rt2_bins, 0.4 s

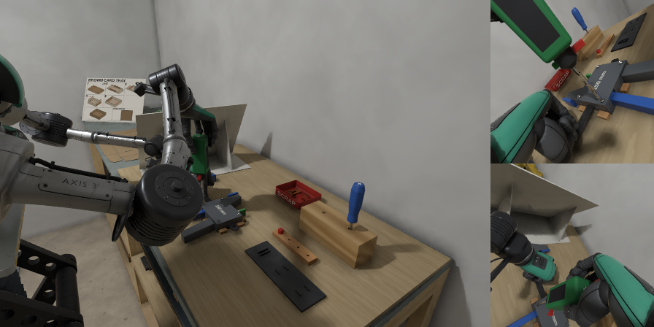R 478 79 232, 4 -3 -100, 83 56 1, 36, tips 7 20 123, 23 68 125, 6 73 125, -14 72 121, -27 66 109. L 516 133 41, 22 -17 -96, -76 59 -28, 0, tips 21 -44 80, 17 -50 125, 7 -43 74, -10 -40 66, -23 -38 59. Base. Camera 190 -629 508, 49 77 -40, 84 -53 0

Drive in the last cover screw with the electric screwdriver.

0 128 127 133 128 128 166 199 129 128 128 128 128 128 128 128 128 128 128 128 128 128 128 128 128 128 128 128 128 255 128 128 128 128 128 128 128 128 128 128 128 128 128 128 128 128 128 128
